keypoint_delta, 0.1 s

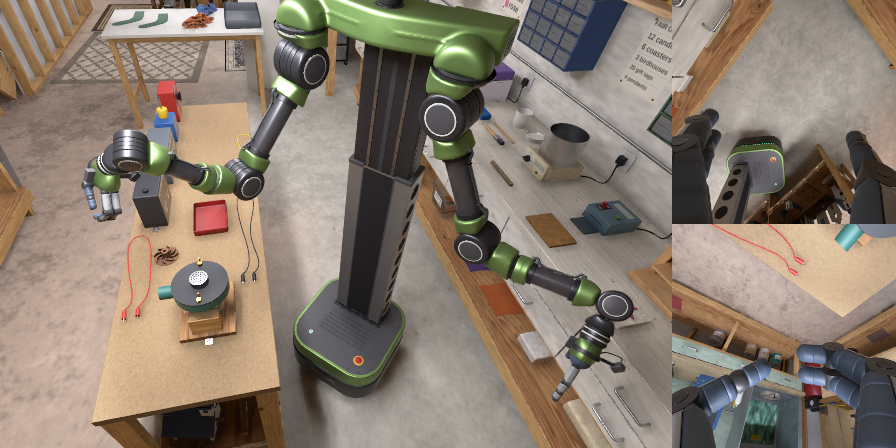R -581 718 731, -38 88 -28, 76 12 -64, 24, tips 0 -21 129, 12 20 131, -12 20 131. L 657 980 450, 1 100 -10, -66 -7 -75, 126, tips 0 75 145, 12 -74 147, -12 -74 147. Base. Camera 1972, 3 70 71, 100 -5 0

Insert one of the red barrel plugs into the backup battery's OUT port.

R501501494497499503504500497t500499500i500500500m500500500 L501503495500500501500499501
